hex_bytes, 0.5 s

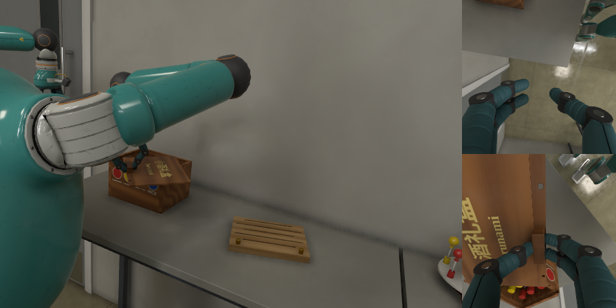R -255 348 912, 3 98 18, -92 9 -37, 10, tips 0 -14 145, 12 13 146, -12 13 146. L -571 271 1086, 1 100 0, -31 0 -95, 28, tips 0 23 145, 12 -22 147, -12 -22 146. Base. Camera 541, 4 29 96, 99 -12 0

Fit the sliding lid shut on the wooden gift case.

778B7E8137367440B7FFF800800800800800800800800800800800800800800800C6D800800800800800800800800800800800800
